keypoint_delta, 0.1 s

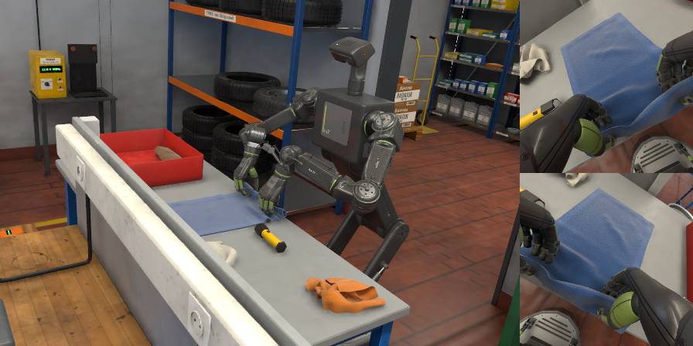R 30 789 1862, 39 92 3, -79 35 -50, 18, tips 15 31 124, 21 65 125, 4 64 125, -13 63 122, -28 65 109. L 106 787 1733, 22 91 34, 79 -37 49, 20, tips 15 -30 124, 21 -64 125, 4 -64 125, -12 -65 122, -27 -67 109. Base. Camera 1670, 3 36 93, 100 -8 0

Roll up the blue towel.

R501498501497504497483505488t500495500i500502500m500505500r500506500l500505500 L501498501496505496484505489t500504500i500496500m500496500r500496500l500496500 B500500500
